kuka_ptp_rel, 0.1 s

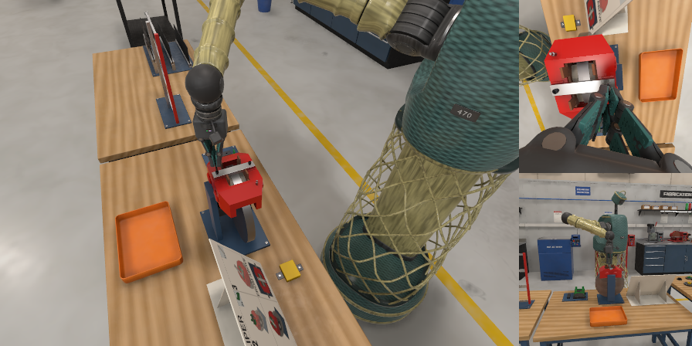R joints 131 70 36 113 97 72 -8, 628 -468 375, -1 0 -100, 68 -73 -1, 4. Torso joints 803. Base. Camera 986 34 944, -51 -47 -72, -68 73 1

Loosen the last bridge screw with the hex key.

PTP_REL {A1 0.29, A2 -0.44, A3 -0.45, A4 0.17, A5 0.37, A6 0.01, A7 11.09}
GRIP(0.0)
